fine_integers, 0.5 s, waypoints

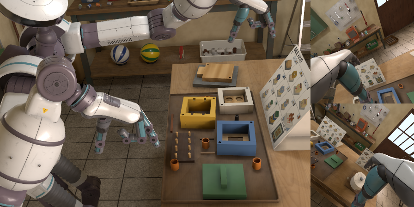R 413 -558 468, 0 0 -100, 100 0 0, 86, tips 21 -14 152, 22 130 153, 9 55 93. L 839 -90 497, 0 0 -100, -100 0 0, 85, tips 22 14 152, 22 -129 153, 8 -55 93. Base. Camera 516 -1236 1054, -3 82 -57, 99 -4 -10
41268,-55812,46777,-22202,-22217,-36,8551,2138,-1387,15182,2172,12951,15255,888,5456,9333,83933,-9039,49706,22204,-22193,14,8549,2154,1389,15183,2192,-12937,15254,847,-5463,9285,0,0,0

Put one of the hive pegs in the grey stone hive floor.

40704,-54110,43656,-22215,-22222,0,6612,2148,-168,15284,2172,11022,15423,890,5454,9319,80843,-7960,48115,22222,-22191,-25,6598,2165,168,15285,2193,-11014,15419,851,-5464,9256,-3,15,0
